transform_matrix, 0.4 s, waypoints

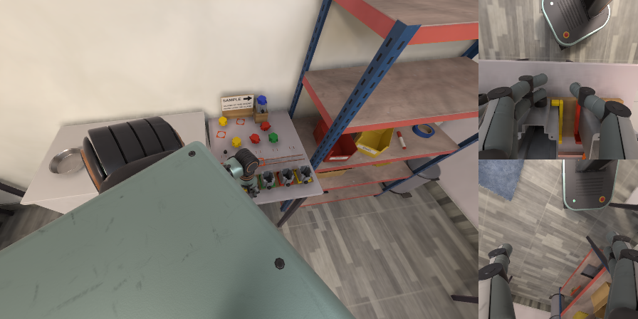R 178 -259 99, 1 0 -100, 0 100 0, 126, tips 0 -75 146, 12 74 147, -12 74 147. L 301 262 39, -8 -13 -99, -86 52 0, 31, tips 0 25 145, 12 -23 147, -12 -24 147. Base. Head 51 57. Camera 90 47 796, 34 42 -84, 78 -63 0
right matrix: -1.000 0.000 0.008 0.178 0.000 1.000 0.001 -0.259 -0.008 0.001 -1.000 0.099; gripper: 0.126; thumb: 0.000 -0.075 0.146; index: 0.012 0.074 0.147; middle: -0.012 0.074 0.147
left matrix: -0.510 -0.857 -0.080 0.301 -0.846 0.516 -0.133 0.262 0.155 0.000 -0.988 0.039; gripper: 0.031; thumb: 0.000 0.025 0.145; index: 0.012 -0.023 0.147; middle: -0.012 -0.024 0.147
base: 0.000 0.000 0.000
head: 0.894 1.000

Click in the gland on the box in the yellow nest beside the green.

right matrix: -1.000 0.000 0.006 0.181 0.000 1.000 -0.001 -0.255 -0.006 -0.001 -1.000 0.099
left matrix: -0.491 -0.868 -0.070 0.296 -0.860 0.496 -0.120 0.251 0.139 0.001 -0.990 0.048; gripper: 0.030; index: 0.012 -0.022 0.147; middle: -0.012 -0.023 0.146
base: 0.001 0.001 0.001
head: 0.892 1.000
